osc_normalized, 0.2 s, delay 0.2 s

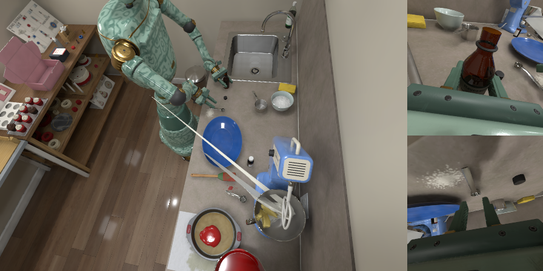R 408 -121 965, 76 -13 -64, 18 98 1, 29. L 480 66 962, 75 -63 -21, -65 -76 0, 44. Base. Camera 633 -938 2130, -19 43 -88, 98 19 -12

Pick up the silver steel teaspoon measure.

[0.005, -0.003, -0.091, 0.000, 0.000, 0.000, 0.47, 0.000, 0.000, 0.000, 0.000, 0.000, 0.000, 0.37, 0.000, 0.000, 0.000]
